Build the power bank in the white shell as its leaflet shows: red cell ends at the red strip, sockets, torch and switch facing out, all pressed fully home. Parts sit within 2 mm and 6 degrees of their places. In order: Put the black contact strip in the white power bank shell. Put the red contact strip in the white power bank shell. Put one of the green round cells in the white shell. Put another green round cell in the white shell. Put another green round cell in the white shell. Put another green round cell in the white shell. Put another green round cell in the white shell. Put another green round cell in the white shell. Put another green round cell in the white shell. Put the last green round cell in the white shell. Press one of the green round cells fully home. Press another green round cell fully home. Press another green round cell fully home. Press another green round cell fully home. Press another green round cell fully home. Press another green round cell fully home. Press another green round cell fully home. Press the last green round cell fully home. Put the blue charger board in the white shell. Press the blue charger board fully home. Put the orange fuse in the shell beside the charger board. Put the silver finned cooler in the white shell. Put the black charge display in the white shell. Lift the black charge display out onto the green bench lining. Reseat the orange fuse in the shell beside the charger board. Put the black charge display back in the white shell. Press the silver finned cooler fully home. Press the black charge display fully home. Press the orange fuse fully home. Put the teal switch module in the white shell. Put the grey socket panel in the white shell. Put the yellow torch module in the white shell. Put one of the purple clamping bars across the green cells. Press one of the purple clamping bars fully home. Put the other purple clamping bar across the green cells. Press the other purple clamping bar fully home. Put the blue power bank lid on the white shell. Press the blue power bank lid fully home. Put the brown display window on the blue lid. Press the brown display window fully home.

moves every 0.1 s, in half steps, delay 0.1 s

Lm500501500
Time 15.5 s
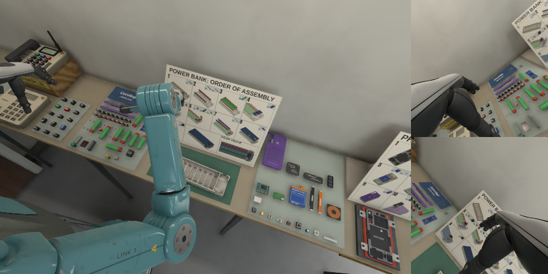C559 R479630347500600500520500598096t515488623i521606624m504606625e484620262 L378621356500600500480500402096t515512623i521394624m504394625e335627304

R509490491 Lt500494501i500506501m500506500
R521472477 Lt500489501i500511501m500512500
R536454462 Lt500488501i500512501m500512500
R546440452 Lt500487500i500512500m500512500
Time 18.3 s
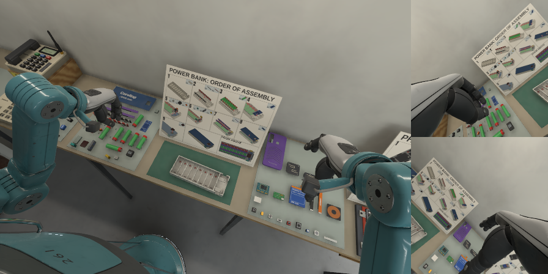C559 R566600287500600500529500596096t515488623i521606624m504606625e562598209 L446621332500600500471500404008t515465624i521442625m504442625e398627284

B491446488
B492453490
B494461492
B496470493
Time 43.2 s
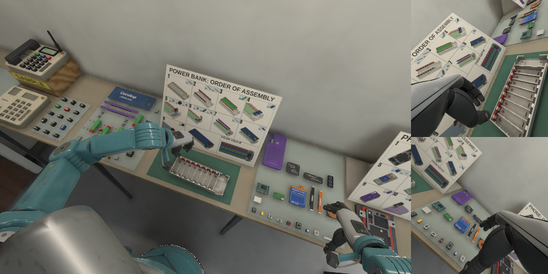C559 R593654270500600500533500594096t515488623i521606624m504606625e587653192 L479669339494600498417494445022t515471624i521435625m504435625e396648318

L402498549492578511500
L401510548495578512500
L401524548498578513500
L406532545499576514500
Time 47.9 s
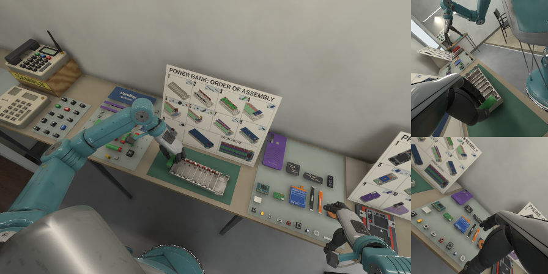C559 R594654270500600500533500594096t515488623i521606624m504606625e587653192 L478676330496600493408499539013t516468624i521440625m504440626e397650318

L510504492
L502502499499500498500
hold
hold
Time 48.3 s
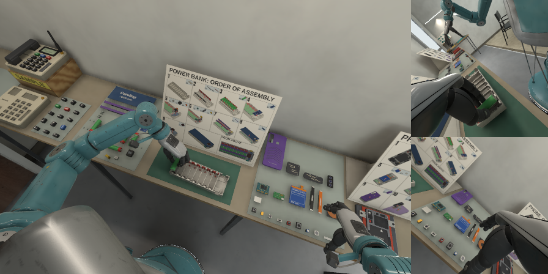C559 R593654270500600500533500594096t515488623i521606624m504606625e587653192 L479677329497600492408500539013t516468624i521440625m504440626e398651317

L498498501
hold
hold
hold
L502512499
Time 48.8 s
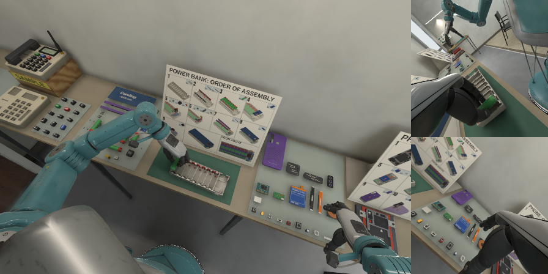C559 R593654270500600500533500594096t515488623i521606624m504606625e587653192 L479677329497600492408500539013t516468624i521440625m504440626e398651317

L502522499503502501500
L503518501
L503506505
L504504503507500508500
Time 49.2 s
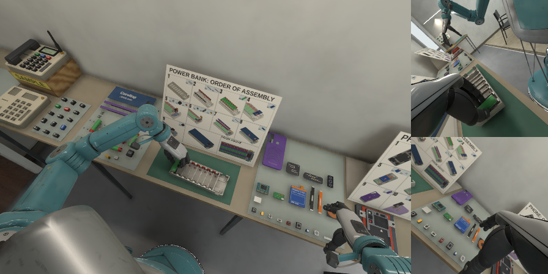C559 R593654269500600500533500594096t515488623i521606624m504606625e587653192 L479680329496600493408499540013t516468624i521440625m504440626e398652317

L504504498513500516500
L504504495518500520500
L504506495518500520500
L504506495518502520500
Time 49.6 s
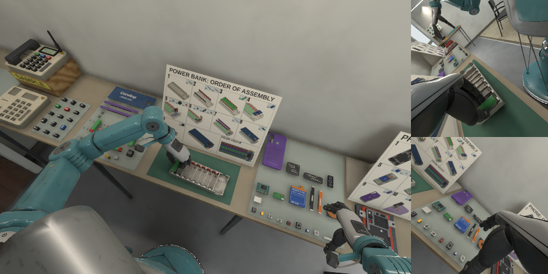C559 R594654269500600500533500594096t515488623i521606624m504606625e587653192 L480681329483599504409483539013t516468624i521440625m504440626e402649319

L503506496515502519500t500493498i500504499m500503499
L502504499508500511500t500498500i500501500m500501500
Lt500501500i500499500m500499500
Lt500502500i500499500m500499500
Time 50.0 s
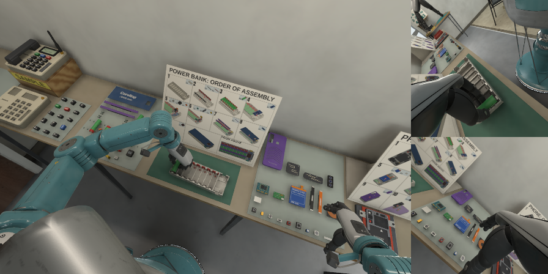C559 R593654269500600500533500594096t515488623i521606624m504606625e587653192 L480682329475596512412472538016t516469624i521438626m504438626e406647320

Lt500502500i500498500m500498500
Lt500503500m500498500
Lt500501500
hold
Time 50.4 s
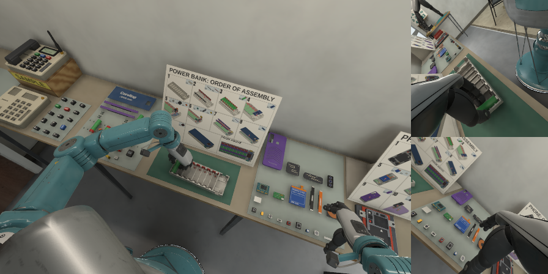C559 R593654270500600500533500594096t515488623i521606624m504606625e587653192 L480682329475596511412472538020t515471624i521437626m504436626e405647320

Li500499500m500498500
Lm500499499
hold
Li500499500
hold
L500498500
L498480501
L491462505t500501500m500499500
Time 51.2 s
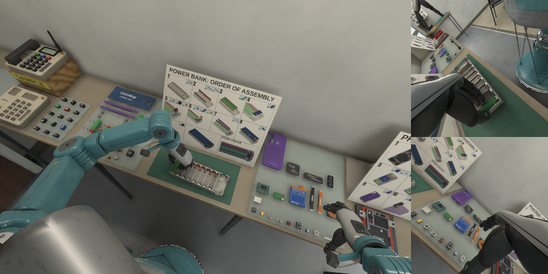C559 R593654270500600500533500594096t515488623i521606624m504606625e587653192 L480680329475596511412473538021t515471624i521435626m504435625e405647320

L474462519
L452470533499498498500
L428474551498496496500
L410476561498496496500e429478496
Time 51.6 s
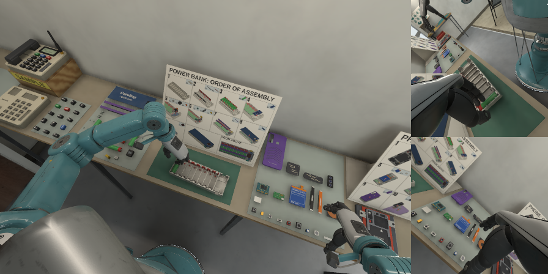C559 R594654270500600500533500594096t515488623i521606624m504606625e587653192 L472674334476596511411474537022t515472624i521435626m504434625e398643320

L402486567498496496500
L401496568498496496500
L401510568496496497500
L406518565498494496500
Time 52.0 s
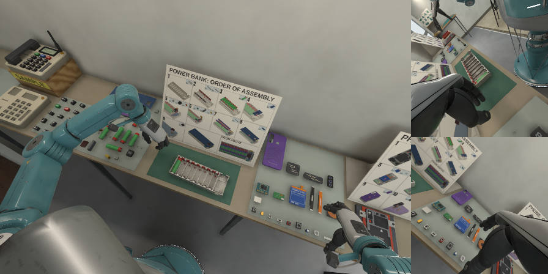C559 R593654269500600500533500594096t515488623i521606624m504606625e587653192 L449672350479597508409478534022t515472624i521435626m504434625e384640318

L423522551
L443518538499498498500
L470510521
L490504508
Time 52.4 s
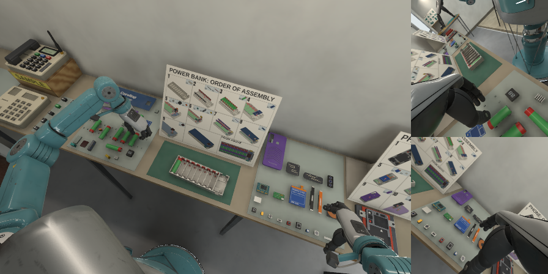C559 R593654270500600500533500594096t515488623i521606624m504606625e587653192 L437676358481598506408480533022t515472624i521435626m504434625e379640316

hold
hold
hold
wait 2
L489512497
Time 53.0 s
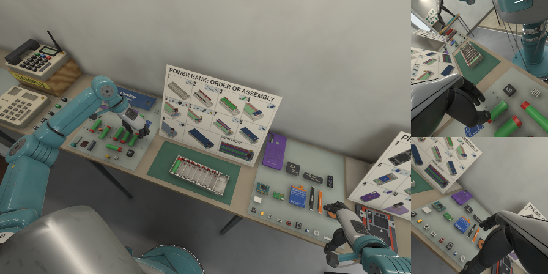C559 R593654270500600500533500594096t515488623i521606624m504606625e587653192 L436676358481598507408479533022t515472624i521435626m504434625e379640316

L477526495
L478536494
L489536497501502502500
L496532500
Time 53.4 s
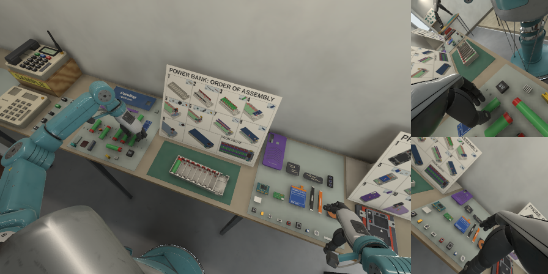C559 R593654269500600500533500594096t515488623i521606624m504606625e587653192 L433682357480598507408479533022t515472624i521435626m504434625e376642313

L500524500500500500500
L499514498
Li500499500
L498504501
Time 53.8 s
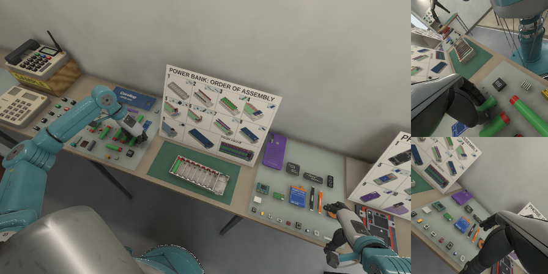C559 R594654269500600500533500594096t515488623i521606624m504606625e587653192 L433685357480598507408479533022t515472624i521436625m504434625e376643313

Lt500497500i500502500m500502500
Lt500495500i500504500m500505500
hold
Lt500501500i500504500m500505500
Lt500501500i500499500m500505500
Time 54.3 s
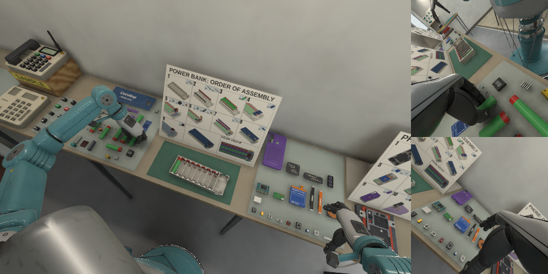C559 R593654269500600500533500594096t515488623i521606624m504606625e587653192 L433685357480598507408479533016t515470625i521440625m504440625e376644313

Lt500497499i500501500m499500500
Lt500492498i500502499m500499499
Lt501488497i500505499m500501499
hold
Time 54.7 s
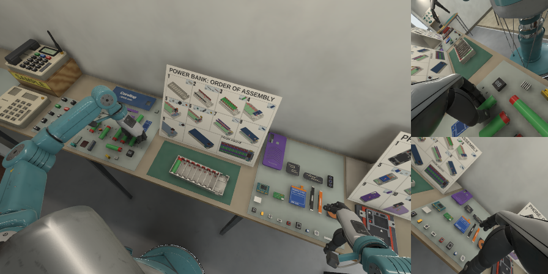C559 R593654269500600500533500594096t515488623i521606624m504606625e587653192 L433685357480598507408479533014t515468624i521440625m504439625e376644313

Lm500503499
Li499505498
hold
hold
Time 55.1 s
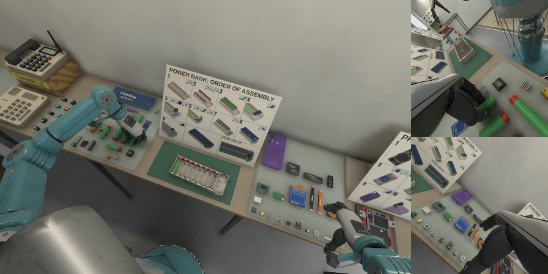C559 R593654269500600500533500594096t515488623i521606624m504606625e587653192 L433685357480598507408479533014t515468624i521440625m504439625e376644313

L500482500
L502462499
L511454494
L525460487499500498500
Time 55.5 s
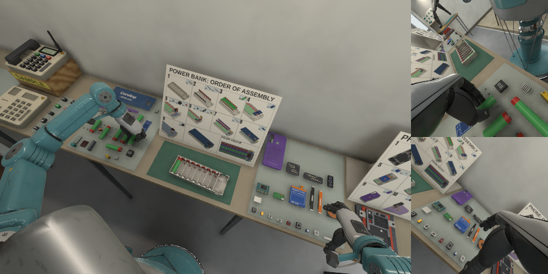C559 R593654270500600500533500594096t515488623i521606624m504606625e587653192 L433679357480598507408479533014t515468624i521440625m504439625e376642314

L548468476496502497500e517490511
L569474464495502496500
L587476455494500494500
L596478447494500494500
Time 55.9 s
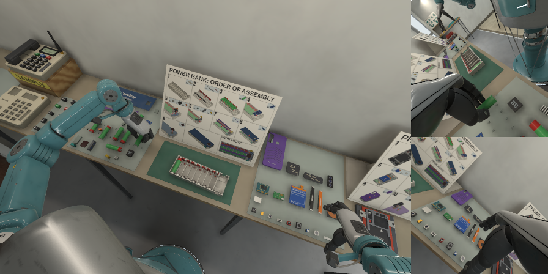C559 R593654270500600500533500594096t515488623i521606624m504606625e587653192 L450673348484599504408483534014t515468624i521440625m504439625e382641316

L600480445494502494500
L601482447494502494500
L603488446494500494500
L603496446493500492500
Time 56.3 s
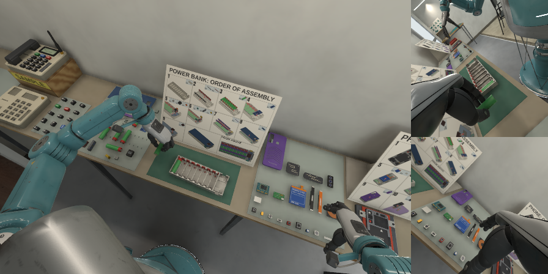C559 R593654270500600500533500594096t515488623i521606624m504606625e587653192 L469670338487599501407487536014t515468624i521440625m504439625e395643320

L602502444493502492500
L600508445494502494500e570508503
L601514447494502494500t500492498e572508499
L601518447494502494500
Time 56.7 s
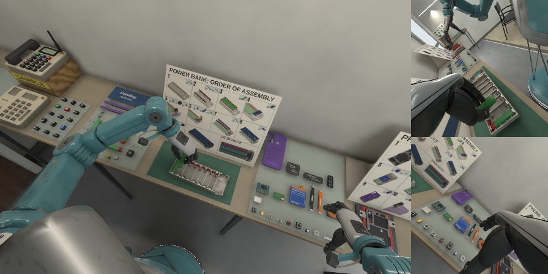C559 R593654270500600500533500594096t515488623i521606624m504606625e587653192 L491671326491600496407493537014t515468624i521440625m504439625e410645320

L598522446493502492500
L593524449494500494500
L577522458495500496500
L556516469497502495500
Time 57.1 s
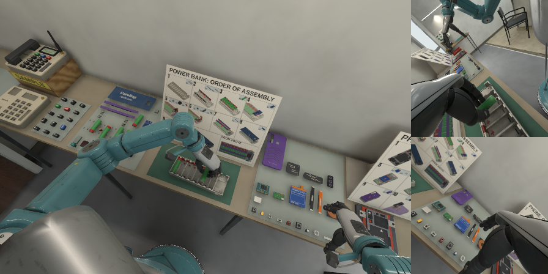C559 R594654269500600500533500594096t515488623i521606624m504606625e587653192 L511676316494600492408498538014t515468624i521440625m504439625e426648317

L528510485
L509502495499500498500
hold
hold
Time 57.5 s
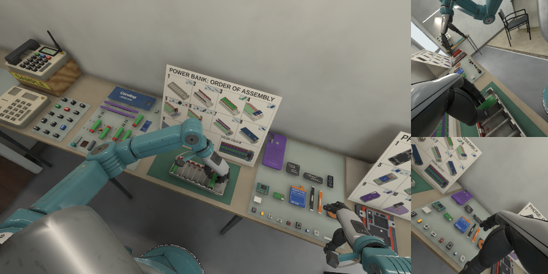C559 R593654270500600500533500594096t515488623i521606624m504606625e587653192 L515677314496600491408500539014t515468624i521440625m504439625e429649316

hold
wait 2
L500512500502502499500
L500522500
L499518503
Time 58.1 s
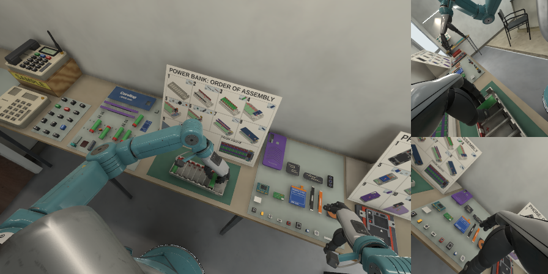C559 R593654269500600500533500594096t515488623i521606624m504606625e587653192 L515679314496600492408500539014t515468624i521440625m504439625e428650316

L500508504501500497500
L499504503500500488500
L496504500498500480500
L492504502497500474500
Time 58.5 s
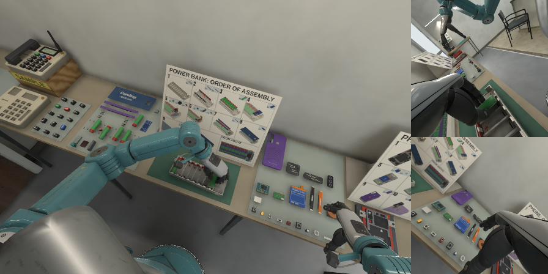C559 R594654269500600500533500594096t515488623i521606624m504606625e587653192 L515681314504600492408507539014t515468624i521440625m504439625e425653315

L494506501496500472500
L494506501497498474500
L494506501496498477500t500494499i500504499
L496504500499500485500t500498500i500501500m500501500
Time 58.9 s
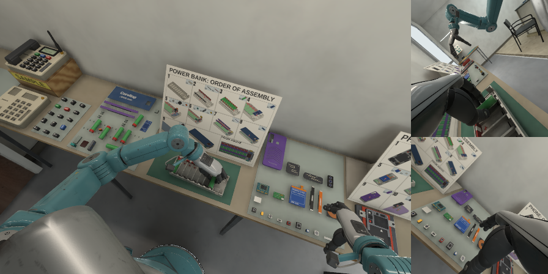C559 R593654269500600500533500594096t515488623i521606624m504606625e587653192 L514682314523597490411525538014t515468624i521440625m504439625e417660312

Lt500501500i500499500m500499500
Lt500501500i500499500m500499500
Lt500502500i500498500m500498500
Li500498500m500498500
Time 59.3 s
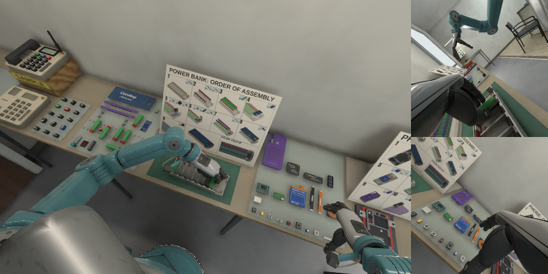C559 R593654270500600500533500594096t515488623i521606624m504606625e587653192 L514682314525596490412527538017t515470625i521438625m504438625e416661312

Li500498500m500498500
Li500498500m500498500
hold
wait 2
L498480501
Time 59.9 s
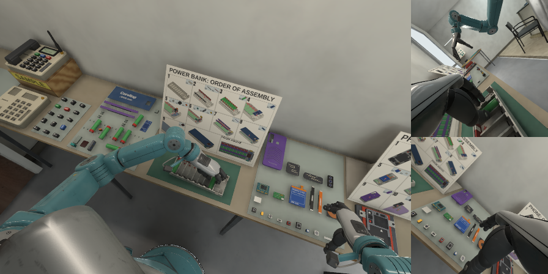C559 R593654270500600500533500594096t515488623i521606624m504606625e587653192 L514682314525596490412527539021t515471625i521435625m504435625e416661312

L492462502t500501500i500499500
L474464512501500502500
L454476521500498504500
L430480534500498504500
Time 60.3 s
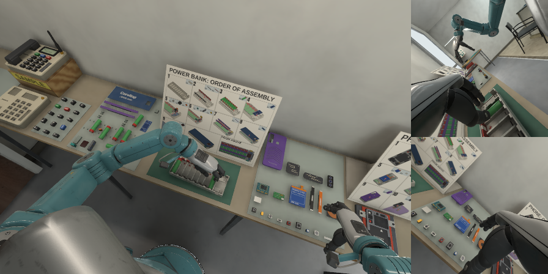C559 R594654270500600500533500594096t515488623i521606624m504606625e587653192 L507675317524597490411526538022t515471625i521435625m504435625e413658314

L410480540501500506500e429480512
L401480545502498508500
L400482546504498507500
L398484547504500507500
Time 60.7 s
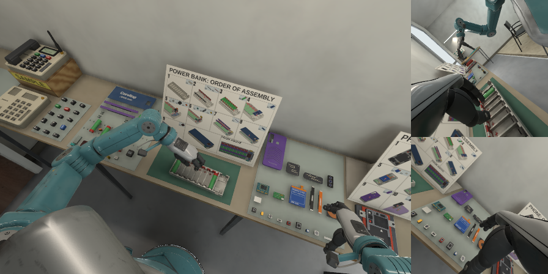C559 R593654270500600500533500594096t515488623i521606624m504606625e587653192 L485671327520598493410521537022t515472625i521435625m504435625e397654315

L398486547502500508500
L398488547502498508500
L398492547502498508500
L398496547502498508500
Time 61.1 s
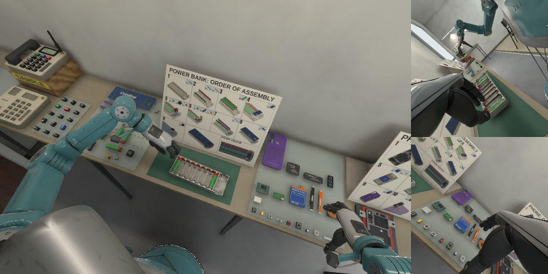C559 R593654269500600500533500594096t515488623i521606624m504606625e587653192 L463668337515599495408515537022t515472625i521435625m504435625e383650313

L399500549502498508500
L398504547502498508500
L398506547502498508500
L398508547502498508500e462474489
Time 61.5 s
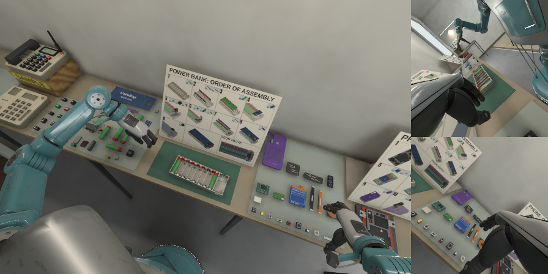C559 R593654269500600500533500594096t515488623i521606624m504606625e587653192 L441669347510599497407510535022t515472625i521435625m504435625e373646310

L398512547503500510500e467474491
L400516546503498510500e475478491
L400518546502498508500
L400518546502498508500
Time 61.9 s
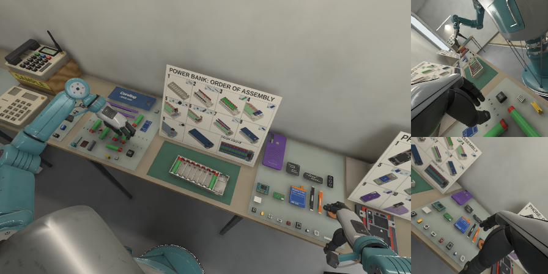C559 R593654269500600500533500594096t515488623i521606624m504606625e587653192 L419673357504600498406505534022t515472625i521435625m504435625e367641308

L406520545502498508500
L424516537504498507500
L445512525503500505500
L471506514
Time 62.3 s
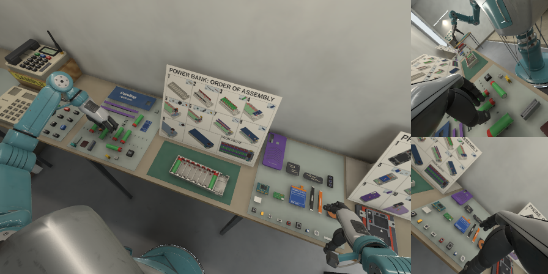C559 R593654270500600500533500594096t515488623i521606624m504606625e587653192 L405675363501600500406501534022t515472625i521435625m504435625e366639308

L489504506
hold
L500500500
hold
hold
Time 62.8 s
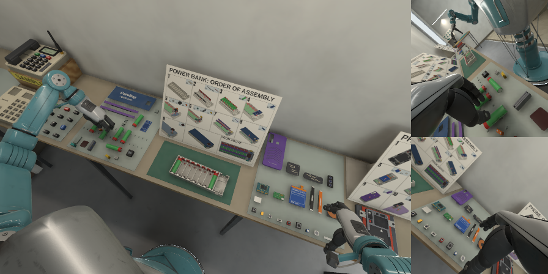C559 R593654270500600500533500594096t515488623i521606624m504606625e587653192 L403676364500600500406500534022t515472625i521435625m504435625e367638309

hold
L489512497501498502500
L477526492
L480534493
L489536497
